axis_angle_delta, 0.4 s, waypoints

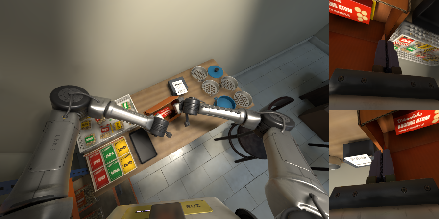R 490 -108 141, 43 23 -87, -37 93 6, 2. L 407 50 142, 43 23 -87, -57 82 -6, 2. Base. Head -5 69. Camera 216 -5 796, 36 -3 -93, -8 -100 0

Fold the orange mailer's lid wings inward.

right position: -0.7 -0.7 -1.8; rotation: 0.30 -0.91 0.29 10.1; gripper: 0.0
left position: -1.0 -0.1 -2.0; rotation: 0.61 -0.75 -0.26 10.2; gripper: 2.5
base: 0.0 0.0 0.0
